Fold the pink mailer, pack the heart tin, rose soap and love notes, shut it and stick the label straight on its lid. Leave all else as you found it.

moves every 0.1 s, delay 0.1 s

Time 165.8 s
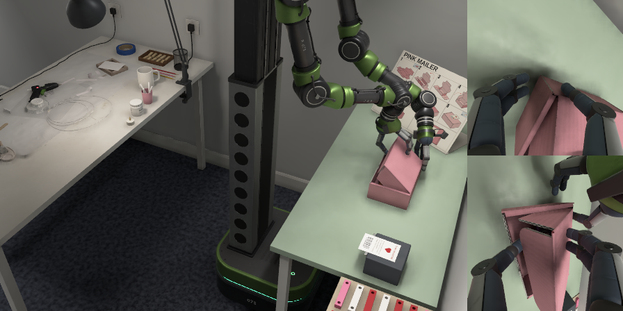C537 R654781633540589479579455458062t500460646i512539646m488539646e564705618 L681796634502596471487472405050t500534646i512467647m488467647e615704699

R496517501510500521500i500483499 L499500500
R500509499510501518500t500509498i500490499m500490499
Rt500502500i500497501m500497501
R497504500503500506500t500500501i500500501m500500501
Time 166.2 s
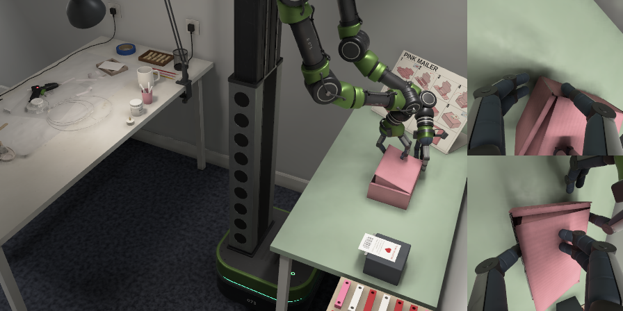C537 R653785634525596486585472455042t500470644i512529645m488529645e573702619 L681797633502596471487472405050t500534646i512467647m488467647e615704699

Rt500501500
Rt500502499i500501501m500501501
Rt500503499i500501501m500501501
Rt500503499i500501501m500501501
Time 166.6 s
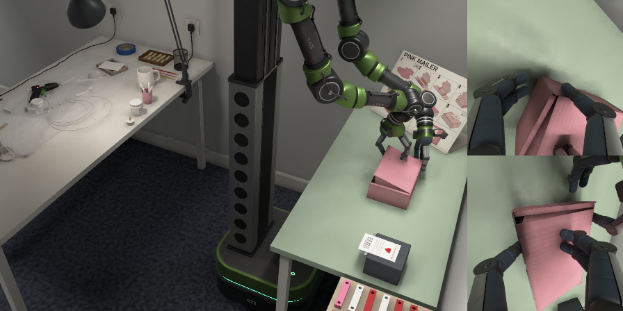C537 R653786634521597488586476455050t500463646i512531645m488531645e575701619 L681796634502596471487472405050t500534646i512467647m488467647e615704699

Rt500503500
Ri500502501m500501501
Ri500501501
Rt500507499i500499501m500499501
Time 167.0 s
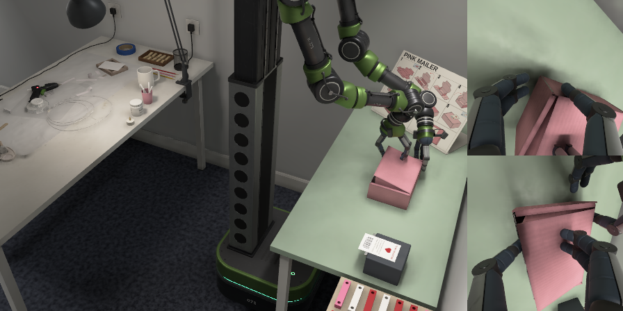C537 R653786634521597488586476455053t500461646i512531646m488531646e575701619 L681796634502596471487472405050t500534646i512467647m488467647e615704699

Rt500508499
Rm500498500
R498503500501500502500t500502500i500504501m500504501
R497503500t500493500i500514501m500514501
R496504501t500487500i500519501m500519501
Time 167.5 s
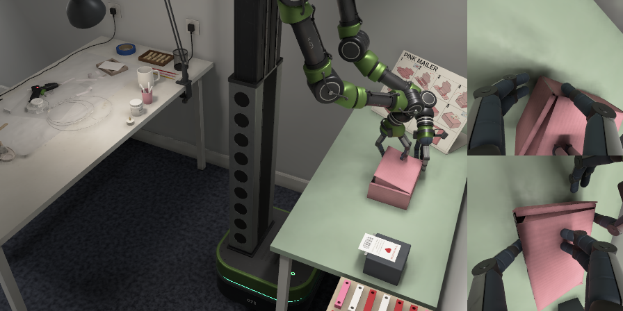C537 R653786634520597489586477454055t500461646i512533646m488533646e575701619 L681796634502596471487472405050t500534646i512467647m488467647e615704699

R495504501t500485500i500516500m500517500 Lt500499500
R494505502500500501500t500486499m500509499
R494503502t500494499i500505499m500505499
R494504502t500500499
